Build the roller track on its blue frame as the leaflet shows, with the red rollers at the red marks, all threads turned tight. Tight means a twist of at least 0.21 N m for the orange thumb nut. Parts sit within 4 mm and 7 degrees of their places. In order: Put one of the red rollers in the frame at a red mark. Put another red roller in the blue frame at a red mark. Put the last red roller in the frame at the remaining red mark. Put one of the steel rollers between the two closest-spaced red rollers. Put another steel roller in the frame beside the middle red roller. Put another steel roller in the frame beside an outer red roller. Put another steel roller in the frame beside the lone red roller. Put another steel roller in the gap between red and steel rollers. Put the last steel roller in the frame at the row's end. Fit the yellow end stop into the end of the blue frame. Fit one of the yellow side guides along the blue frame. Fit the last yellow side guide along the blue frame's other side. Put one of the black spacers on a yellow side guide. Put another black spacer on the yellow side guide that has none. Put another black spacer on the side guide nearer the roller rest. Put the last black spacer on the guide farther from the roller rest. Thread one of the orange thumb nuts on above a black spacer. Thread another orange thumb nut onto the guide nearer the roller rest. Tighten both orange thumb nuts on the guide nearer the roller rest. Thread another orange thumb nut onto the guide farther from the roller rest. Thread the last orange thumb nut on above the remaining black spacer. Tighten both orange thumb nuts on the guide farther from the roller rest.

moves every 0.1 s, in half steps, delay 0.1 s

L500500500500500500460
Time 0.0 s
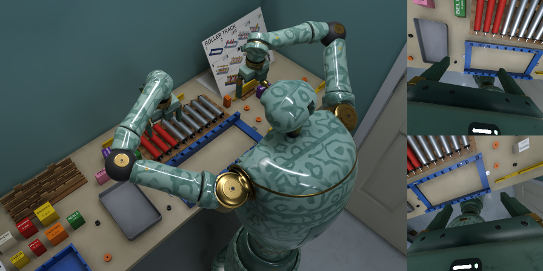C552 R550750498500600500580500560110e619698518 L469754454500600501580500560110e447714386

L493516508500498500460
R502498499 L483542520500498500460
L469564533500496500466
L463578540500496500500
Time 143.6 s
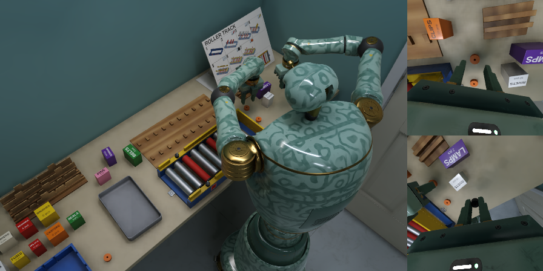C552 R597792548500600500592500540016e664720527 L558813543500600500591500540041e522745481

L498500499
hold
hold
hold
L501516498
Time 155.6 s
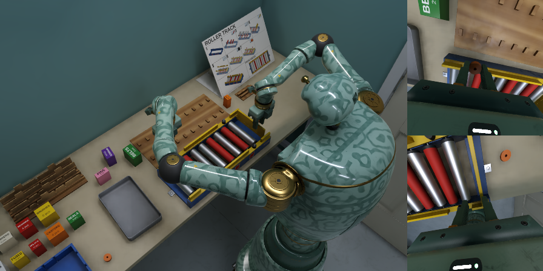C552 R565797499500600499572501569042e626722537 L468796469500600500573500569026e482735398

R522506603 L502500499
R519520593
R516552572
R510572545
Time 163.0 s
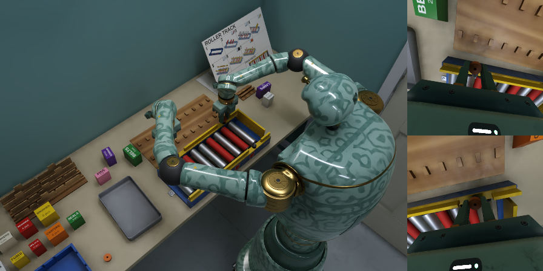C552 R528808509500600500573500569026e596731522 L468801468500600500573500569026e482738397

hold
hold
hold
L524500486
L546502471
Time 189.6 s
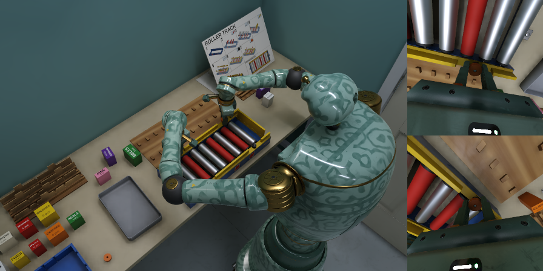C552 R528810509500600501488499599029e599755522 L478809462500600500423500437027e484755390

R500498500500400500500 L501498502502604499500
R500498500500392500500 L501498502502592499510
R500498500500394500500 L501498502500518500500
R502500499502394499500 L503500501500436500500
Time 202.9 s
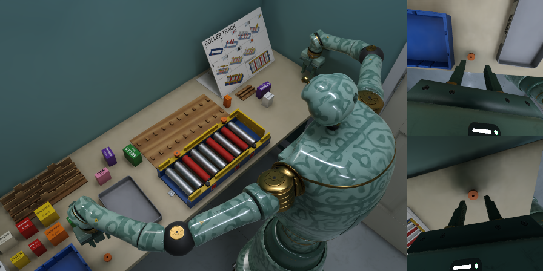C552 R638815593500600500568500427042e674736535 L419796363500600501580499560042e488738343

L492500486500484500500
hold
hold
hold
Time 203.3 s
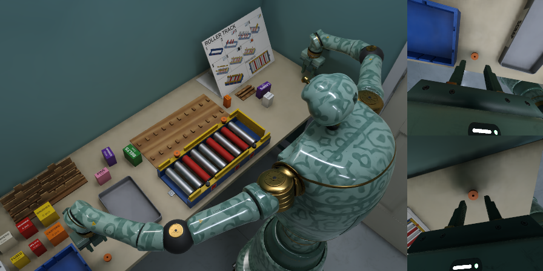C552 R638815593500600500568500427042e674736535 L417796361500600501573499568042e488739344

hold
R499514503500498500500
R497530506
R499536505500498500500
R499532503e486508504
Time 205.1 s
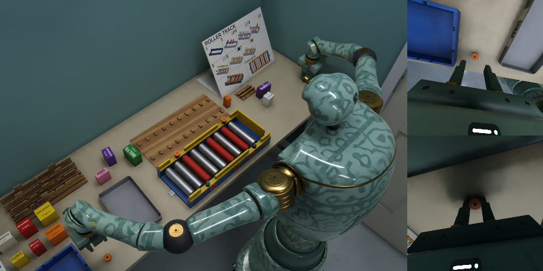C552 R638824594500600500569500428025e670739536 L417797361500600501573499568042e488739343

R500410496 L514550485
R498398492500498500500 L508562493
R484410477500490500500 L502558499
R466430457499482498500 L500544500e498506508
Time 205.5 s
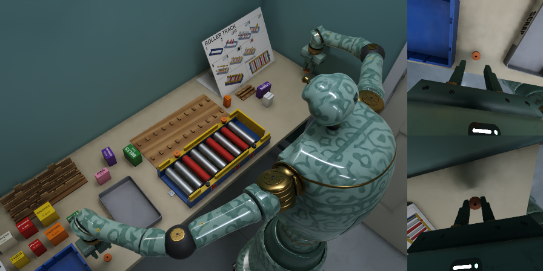C552 R638807594500600501569501428025e675733535 L420807358500600500573500569042e489740342

R450460434499474498500 L501522497
R439484418497466499500
R435496411498464501500
R433500412498464501500e498490501
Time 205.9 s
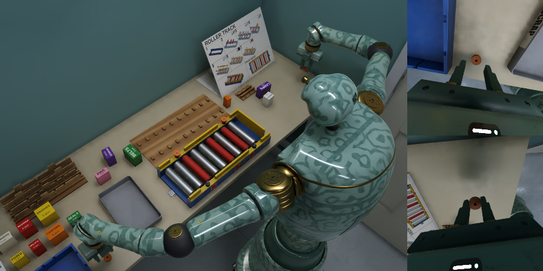C552 R627797581501600501582500442025e680730532 L420813358500600500573500568042e489742343

R432500410498462501500
R432500410497462499500
R432502410499464498500
R432502410500464500500
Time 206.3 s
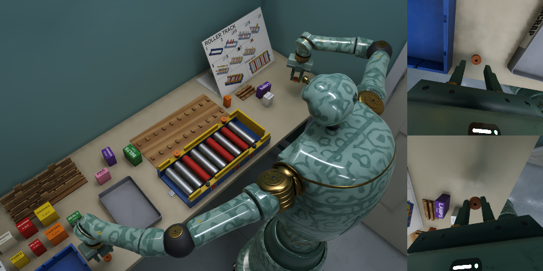C552 R613797562500600501595500467025e677728533 L420813358500600500573500568042e489741343

R434500409498462501500
R434500409498462501500
R433502412498464501500
R432502410498464501500
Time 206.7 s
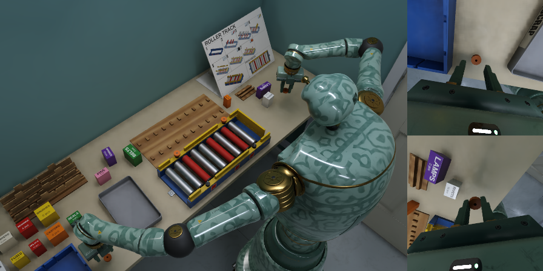C552 R598797542501600501600499495025e668727537 L420813358500600500573500568042e489741343

R432500410497464499500
R433500412497464499500
R432500410498462501500e408490505
R435502411498464501500e407490498
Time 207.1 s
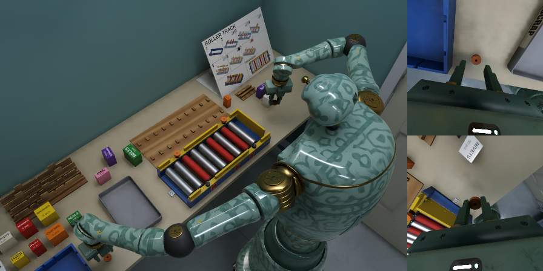C552 R583797523501600500598499522025e651725540 L420813358500600500573500568042e489741343

R435500411498464501500
R433500412500464500500
R433500412500464500500
R437500414498464501500
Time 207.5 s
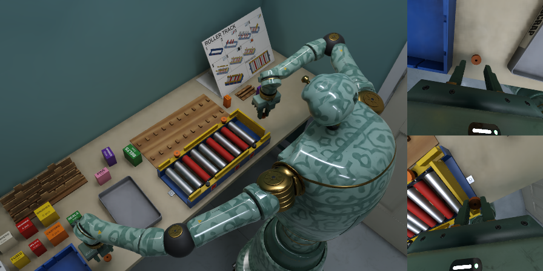C552 R568797504501600501588499548025e628724538 L420813358500600500573500568042e489741343

R443500425498468501500
R453500439498476501500
R475500464498486501500
hold
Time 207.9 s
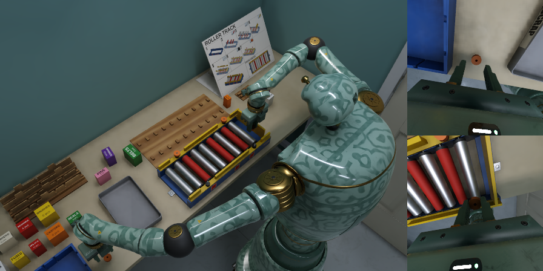C552 R555797487501600500574499567025e610723531 L419813358500600500573500568042e489741343

hold
hold
hold
hold
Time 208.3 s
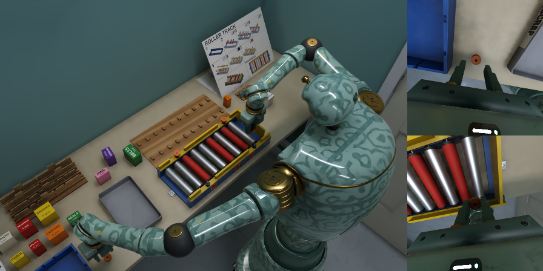C552 R554797486501600500573500569025e608724530 L420813358500600500573500568042e489741343

L504516502
L505532504500498500500
L504536502
L503534501
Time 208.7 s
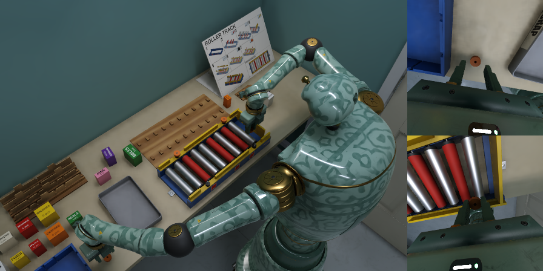C552 R554797486501600500573500569025e608724530 L420817359500600500573500569042e488743344

L502530499
L500526500
L500514500
L502504499
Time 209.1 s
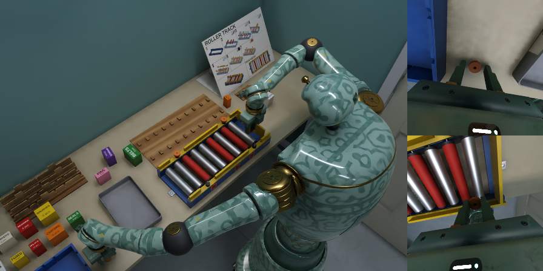C552 R554797486501600500573500569025e608724530 L420824359500600501572500569042e488746346

hold
hold
L500498500498500501460
L500498500498500501460
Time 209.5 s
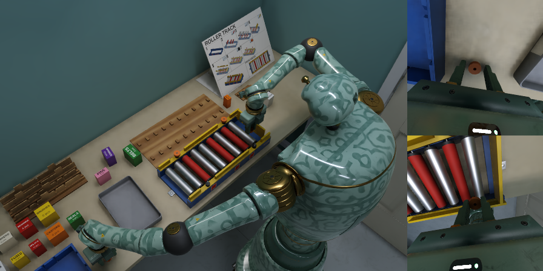C552 R554797486501600500573500569025e608724530 L420824359500600501572500569042e488746346

L500498500500500500473
hold
R499502498 L502494499
R499518498 L502468499
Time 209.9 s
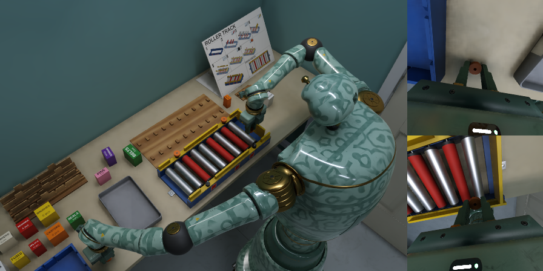C552 R554797486501600500573500569025e608724530 L420824359500600500572500569026e488746346

R500532496501498502500 L500436500
R501524497 L501410502
L505398509
L516408532502500499500
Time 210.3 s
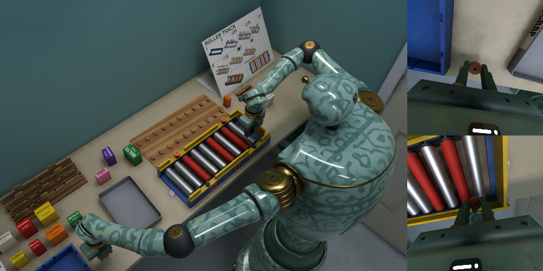C552 R554802485500600500572500569025e607726530 L420812359499600500572501569026e489741342

L528430560
L535460584
L542486596
L549498601
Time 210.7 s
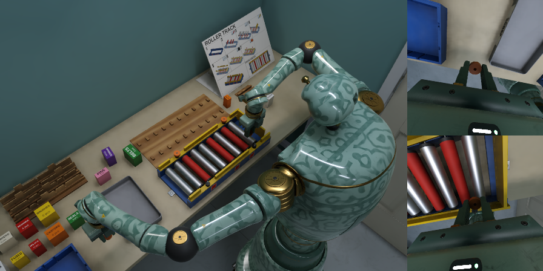C552 R554802485500600500572500569025e607727530 L425796371499600500572500569026e491737339

L552500599
L562502596
L570502586
L578500580
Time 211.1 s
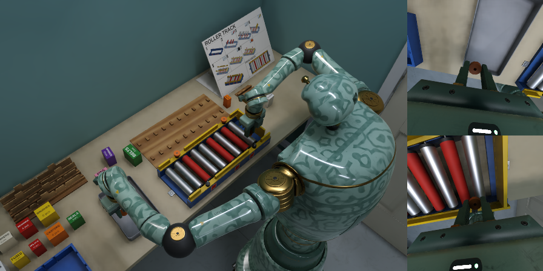C552 R554802486500600500572500569025e607726530 L437796392499600500572501569026e489737342

L584500574
L590502568
L592502564e490496519
L595500561
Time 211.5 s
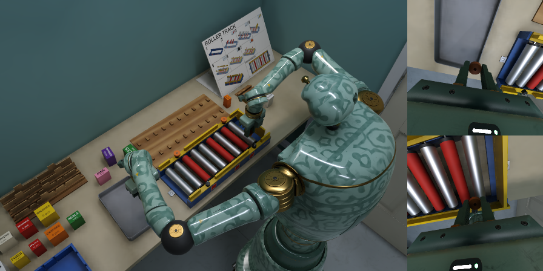C552 R554802486500600500572500569025e607726530 L454796409499600500572501569026e488738344

L597500557
L599502556
L598500554
L598500554
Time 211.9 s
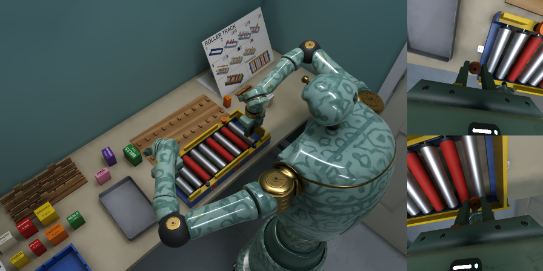C552 R554802485500600500572500569025e607727530 L475797422499600501572500569026e485738350

L596500551500502500500
L582500543
L563500533499500498500
L536500518
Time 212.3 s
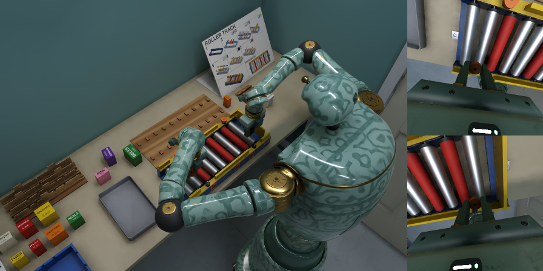C552 R554802486500600500572500569025e607727530 L495797433498600500573501569026e482739361

hold
hold
hold
hold
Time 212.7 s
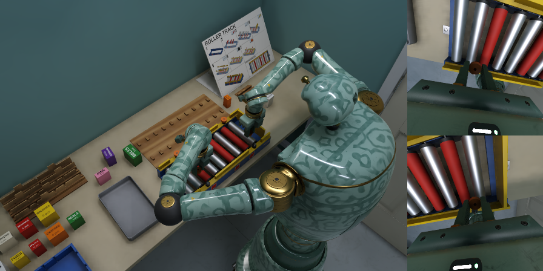C552 R554802485500600500572500569025e607727530 L500797435499600500573500569026e481740365

hold
hold
R509500483
R519502468
R524502461
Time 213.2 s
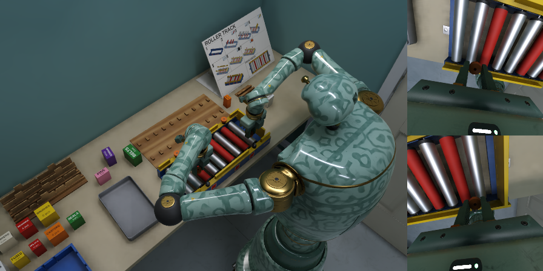C552 R555802483500600500572500569025e607727530 L500797435500600500573500569026e481740365

R524502461
R517506469498502501500
R510510481
R507508492
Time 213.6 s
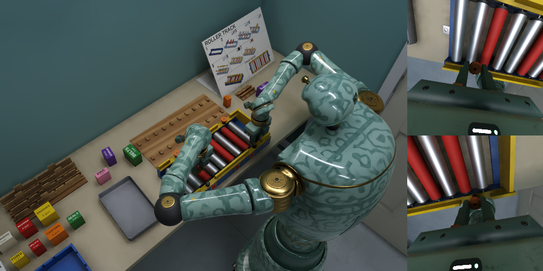C552 R560804476499600500573501569025e605728529 L500797435500600500573500569026e481740365

hold
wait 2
R500500500
R500504500
R500508500
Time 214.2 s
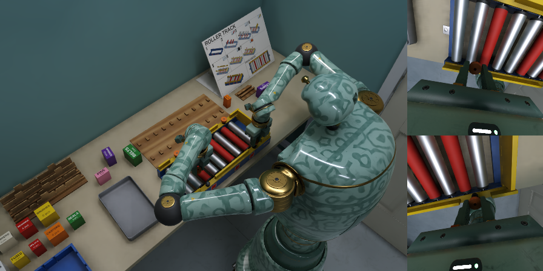C552 R560804475499600500573501569025e605729529 L500797435500600500573500569026e481740365

R500508500
R500510500
R498512501
R500508500
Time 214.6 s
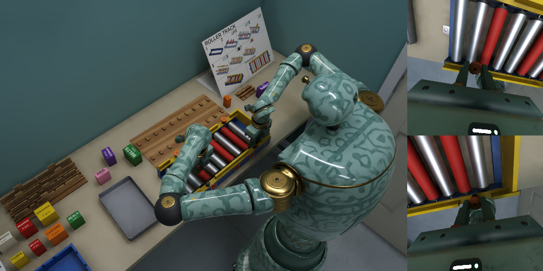C552 R560806475500600500573501569025e604730529 L500797435499600500573500569026e481740365

R500508500
R498506501
R498506501
hold
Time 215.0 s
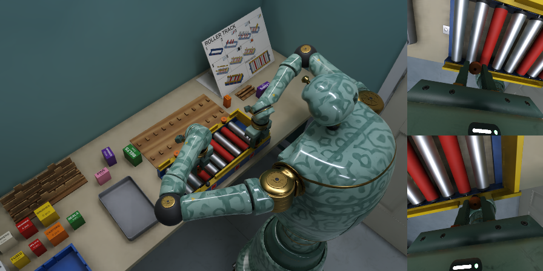C552 R560807475500600500573500569025e604731528 L500797435499600500573500569026e481740365

hold
L501518497
L503532494
L501524495
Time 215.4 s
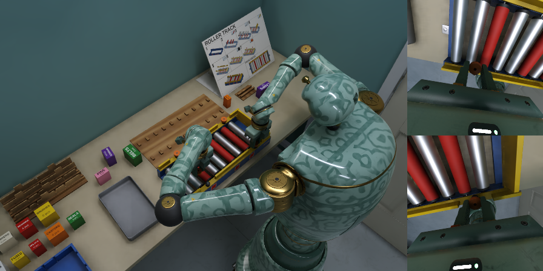C552 R560807475500600500573501569025e604731528 L500799434500600500573500569026e481740365

hold
L500500500
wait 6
L498500501
hold
hold
hold
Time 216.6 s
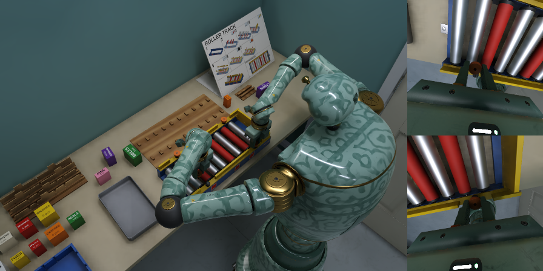C552 R560807475500600500573500569025e604731528 L500801434499600500573500569026e481742364

L524502486
L544502472
L544506472
L532512479
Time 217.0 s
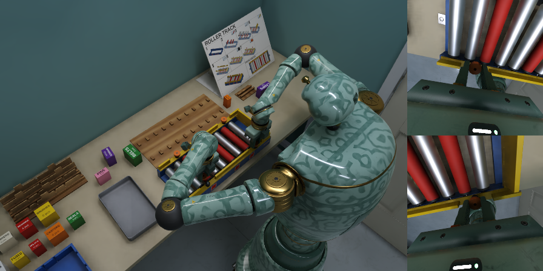C552 R560807475500600500573501569025e604731528 L506802430499600500573500569026e482742363

L516508491
L503502498
hold
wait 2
L500504500
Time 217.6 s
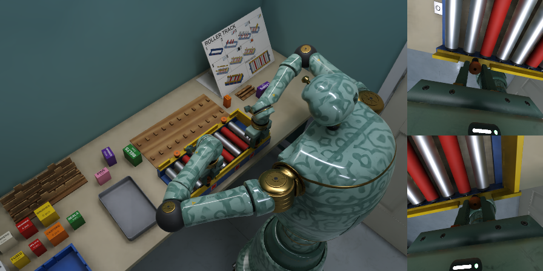C552 R560807475500600500573500569025e604731528 L509803428499600500573500569026e482743362

L500508500
L500508500
L500508500
L498508501
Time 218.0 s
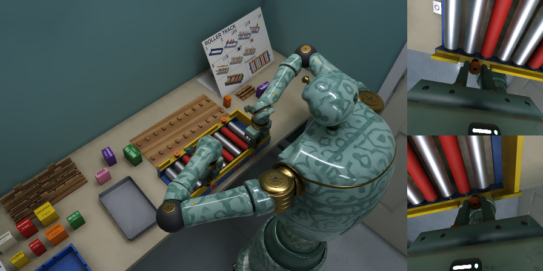C552 R560807475500600500573500569025e604731528 L509805428499600500573500569026e482744362

L498508501
L500510500
L500510500
hold
